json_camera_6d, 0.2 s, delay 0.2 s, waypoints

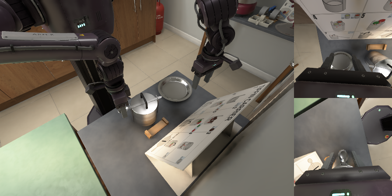R -104 49 603, 6 69 72, -38 -65 65, 55. L 224 -64 592, 3 62 78, -85 43 -31, 58. Camera 612, -3 -62 -78
{"right": {"position": [-0.104, 0.049, 0.603], "rotation": [-0.922, 0.318, -0.222, -0.383, -0.652, 0.654], "gripper": 0.055}, "left": {"position": [0.224, -0.064, 0.592], "rotation": [0.533, 0.653, -0.538, -0.846, 0.431, -0.314], "gripper": 0.058}}

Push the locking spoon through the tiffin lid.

{"right": {"position": [-0.105, 0.018, 0.564], "rotation": [-0.922, 0.319, -0.218, -0.380, -0.649, 0.659], "gripper": 0.055}, "left": {"position": [0.224, -0.064, 0.592], "rotation": [0.529, 0.655, -0.541, -0.848, 0.428, -0.311], "gripper": 0.058}}
